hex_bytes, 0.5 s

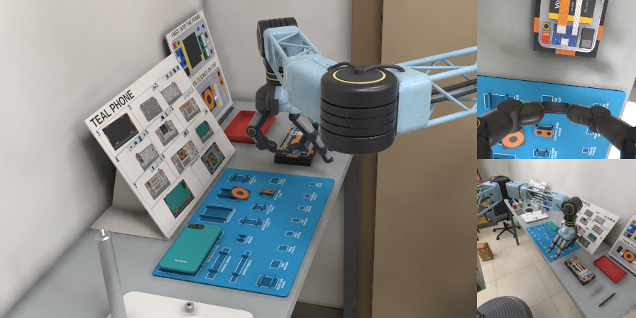R 58 691 1358, 0 100 1, 96 0 -26, 24, tips 0 -26 158, 30 112 167, 0 21 160, -30 112 167. Camera 759, -3 46 89, 100 7 0

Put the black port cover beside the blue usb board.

BF485D93C80B8218C0F00800800800800800800800800800800800800
